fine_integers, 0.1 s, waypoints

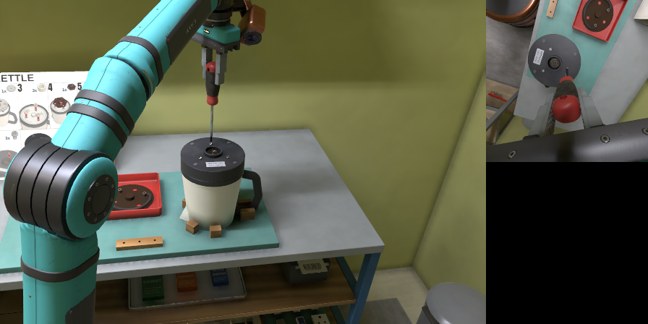R 423 -530 396, 0 0 -100, 98 17 0, 31. Base. Camera -412 10 811, 67 -51 -54, -57 -82 7
42347,-52986,39555,-20165,-24060,16,3096,0,0,0

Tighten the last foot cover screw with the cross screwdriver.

42335,-52992,39653,-6260,-30802,2,2165,2,-8,-1
